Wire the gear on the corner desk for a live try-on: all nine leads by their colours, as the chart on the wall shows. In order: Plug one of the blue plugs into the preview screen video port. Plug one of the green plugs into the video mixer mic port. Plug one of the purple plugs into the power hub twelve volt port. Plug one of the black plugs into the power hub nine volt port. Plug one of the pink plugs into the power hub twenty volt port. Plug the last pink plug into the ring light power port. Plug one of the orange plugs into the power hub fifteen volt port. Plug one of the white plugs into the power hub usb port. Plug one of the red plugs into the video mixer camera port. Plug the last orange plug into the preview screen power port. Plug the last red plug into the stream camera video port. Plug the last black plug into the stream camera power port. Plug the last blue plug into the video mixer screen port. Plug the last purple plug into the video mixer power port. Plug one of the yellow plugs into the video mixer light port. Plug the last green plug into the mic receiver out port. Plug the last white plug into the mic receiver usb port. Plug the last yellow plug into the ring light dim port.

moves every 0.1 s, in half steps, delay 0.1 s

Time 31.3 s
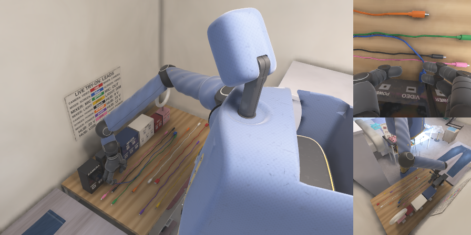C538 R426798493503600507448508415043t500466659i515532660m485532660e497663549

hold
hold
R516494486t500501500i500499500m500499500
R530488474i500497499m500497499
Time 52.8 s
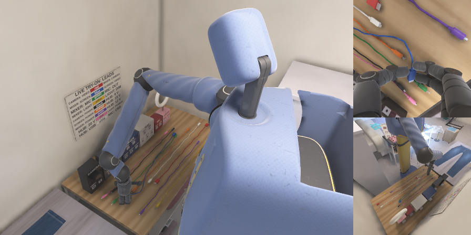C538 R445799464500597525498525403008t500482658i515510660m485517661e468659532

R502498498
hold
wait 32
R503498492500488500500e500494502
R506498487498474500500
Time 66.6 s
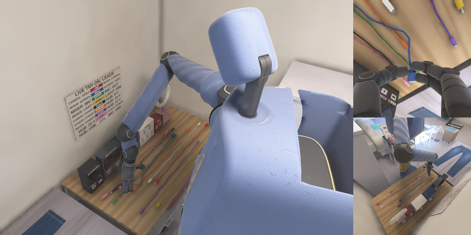C538 R443788469485599496521500402009t500481658i515506660m485517660e499646555

R485500540499536506500
R483502538499536506500t500518490i500484491m500484492
R483506538499536506500
R481510536501536506500t500520489i500483490m500482491e515506506
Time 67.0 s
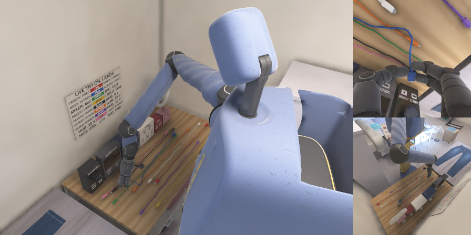C538 R439789478481598500494499400009t500481658i515506660m485518660e506647557

R481514534501536506500e506506501
R480520528501536504500
R479524525501538504500t500522487i500481488m500480490
R475524521501536506500t500524485i500480486m500478488
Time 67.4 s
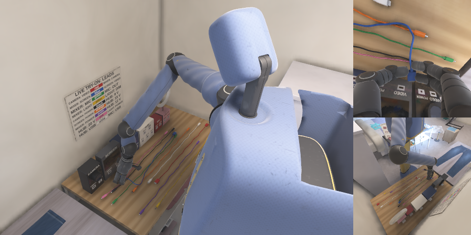C538 R435793486478597506467499406009t500481658i515506661m485518661e506649557

R473522521501534506500
R473516519501528504500
R474510515502518502500
R481504510502510502500t500523486i500480488m500479489
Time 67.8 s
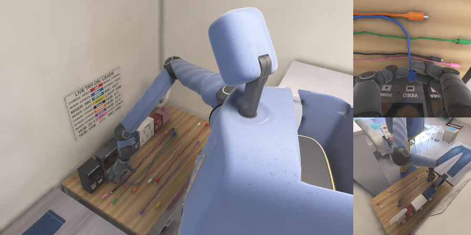C538 R429798491477597512446498416008t500481658i515506661m485518661e504653555

R489500505502506500500t500519488i500483489m500482490
Rt500517490i500485491m500484492
R500498498
Rt500518490
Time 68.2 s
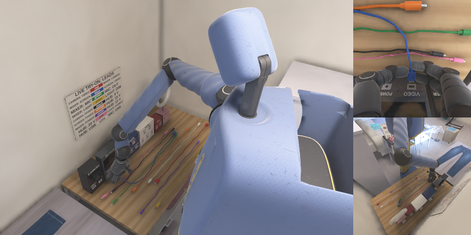C538 R427798492478597513443498418009t500481658i515506661m485518661e502654554

hold
R500496498
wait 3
R491494505486498500500e524488513
R482492512476494499500
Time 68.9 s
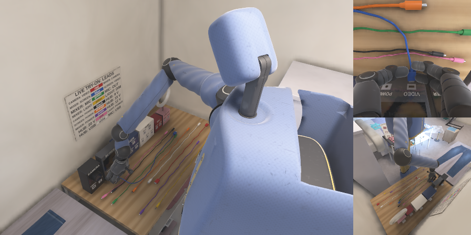C538 R426799492478597514443498418009t500481658i515507661m485518661e502654554

R482492516480496499500t500519489i500484490m500482491
R487494510m500483491
R487496504t500518490
R492498499
